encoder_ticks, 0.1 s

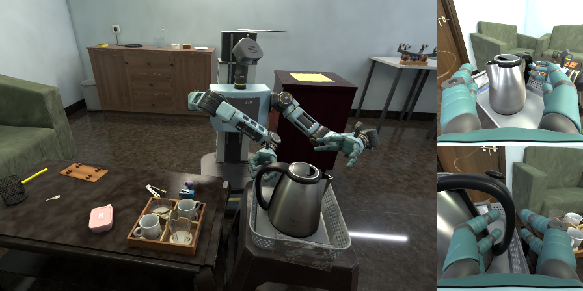R joints 111 -10 -124 84 -140 97 33, 604 1 625, 91 -40 -10, -40 -92 0, 31, tips 18 -24 131, 19 23 131, -19 24 130, -19 -23 131. L joints 40 41 -5 80 117 -70 31, 602 256 707, 46 -89 0, -89 -46 0, 112, tips 19 66 131, 19 -66 131, -19 -66 131, -19 66 131. Torso joints 231. Base. Camera 1295 -216 1117, -88 8 -47, 8 100 2
3306,1939,640,2999,457,3156,2425,31,18,-24,131,19,23,131,-19,24,130,-19,-23,131,2506,2515,1996,2955,3383,1255,2405,112,19,66,131,19,-66,131,-19,-66,131,-19,66,131,231,0,0,2048

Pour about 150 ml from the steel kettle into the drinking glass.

3295,1948,629,2963,449,3121,2414,32,18,-24,131,19,24,131,-19,24,131,-19,-24,131,2506,2515,1997,2955,3383,1255,2405,112,19,66,131,19,-66,131,-19,-66,131,-19,66,131,231,0,0,2048
